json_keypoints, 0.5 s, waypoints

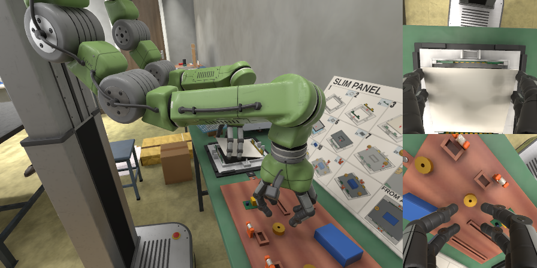R 478 -341 55, 6 7 -100, -78 62 0, 34, tips 18 -25 147, 18 25 147, -18 25 146, -18 -25 147. L 419 -2 42, -20 -1 -98, -10 99 1, 126, tips 18 77 145, 18 -77 145, -18 -77 145, -18 77 145. Base. Camera 303 -667 411, 3 91 -42, 99 -7 -8
{"right": {"points": [470.9, -349.5, 174.7, 499.3, -358.1, 55.3, 456.9, -324.1, 55.1], "thumb": [18.4, -25.4, 146.7], "index": [18.4, 25.0, 146.8], "middle": [-18.4, 25.0, 146.3], "ring": [-18.4, -24.8, 146.6]}, "left": {"points": [443.4, -0.4, 159.9, 411.4, 70.5, 42.9, 426.3, -74.8, 42.0], "thumb": [18.4, 76.6, 144.7], "index": [18.4, -76.9, 144.7], "middle": [-18.4, -76.8, 144.9], "ring": [-18.4, 76.7, 144.8]}, "base": [0.0, 0.0, 0.000]}

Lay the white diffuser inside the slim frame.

{"right": {"points": [471.0, -349.6, 174.6, 499.3, -358.2, 55.2, 457.1, -324.4, 55.1], "thumb": [18.4, -25.2, 146.3], "index": [18.4, 24.7, 146.1], "middle": [-18.4, 25.1, 146.2], "ring": [-18.4, -25.1, 146.4]}, "left": {"points": [437.0, 0.5, 152.0, 411.4, 69.4, 33.2, 426.0, -72.7, 33.5], "thumb": [18.4, 63.2, 148.9], "index": [18.4, -56.2, 150.8], "middle": [-18.4, -57.1, 151.2], "ring": [-18.4, 56.2, 151.1]}, "base": [0.1, 0.1, 0.000]}
